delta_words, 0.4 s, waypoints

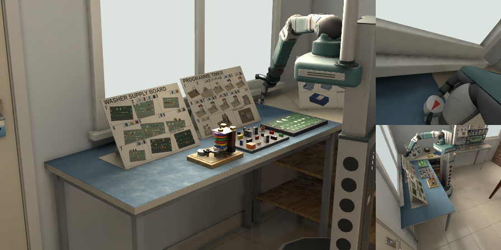R 401 801 2942, -24 97 3, 11 -1 99, 18, tips 15 24 124, 15 70 125, 6 44 68. Base. Camera 1625, 0 31 95, 100 1 0

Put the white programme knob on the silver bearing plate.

R right 30 up 49 near 75 cw 1 close 15t500510497i501490498m500500497 B500500500
